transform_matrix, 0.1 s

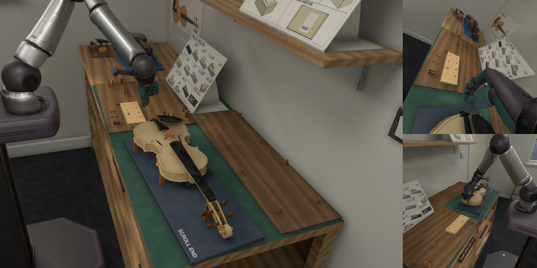R 469 7 159, 3 8 -100, 38 92 8, 0, tips 15 37 124, 23 52 125, 6 52 124, -10 41 60, -22 40 55. Base. Camera 150 -1195 775, 37 77 -52, 92 -39 8
matrix: -0.926 0.377 0.032 0.469 0.378 0.923 0.077 0.007 -0.001 0.083 -0.997 0.159; gripper: 0.000; thumb: 0.015 0.037 0.124; index: 0.023 0.052 0.125; middle: 0.006 0.052 0.124; ring: -0.010 0.041 0.060; little: -0.022 0.040 0.055
base: 0.000 0.000 0.000

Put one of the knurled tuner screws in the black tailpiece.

matrix: -0.986 0.169 0.011 0.476 0.169 0.981 0.090 -0.013 0.004 0.091 -0.996 0.161; thumb: 0.015 0.040 0.123; index: 0.023 0.051 0.125; middle: 0.006 0.051 0.124; ring: -0.011 0.041 0.060; little: -0.021 0.040 0.055
